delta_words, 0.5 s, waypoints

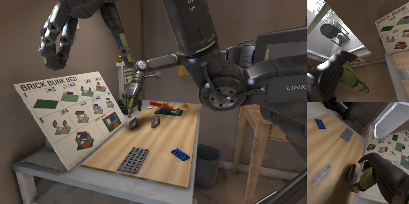R -88 262 766, 0 100 -1, -39 -1 -92, 56, tips 15 -2 124, 15 95 125, 7 44 74, -10 40 66, -21 39 59. L -101 11 300, 0 100 0, 100 0 9, 96, tips 15 12 123, 21 -106 124, 4 -106 125, -13 -107 122, -28 -104 102. Base. Camera 348, 0 27 96, 100 0 0

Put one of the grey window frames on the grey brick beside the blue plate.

R left 9 down 17 near 11 ccw 4 close 1t500500500i500500500m500500500r500501500l500500499 L right 1 away 1 tipaway 0 B500500500
